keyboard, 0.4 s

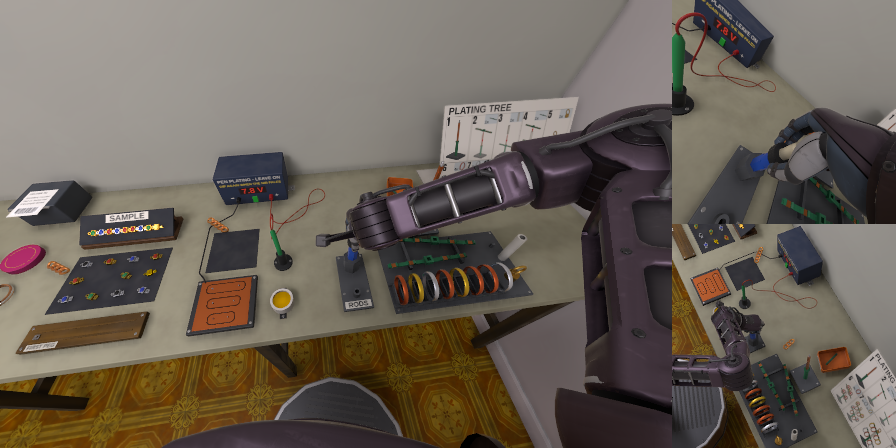R 38 435 307, -1 100 -1, -5 1 100, 23, tips 12 21 105, 21 56 105, 5 58 105, -8 34 56, -18 33 50. Base. Head 7 51. Camera 562, 0 78 63, 100 0 0

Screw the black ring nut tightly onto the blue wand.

> a1 w1 e48 x17 thumb 2 14 -5 index 0 -8 -1 middle -1 -8 -2 ring 0 0 -3 little 1 0 -3
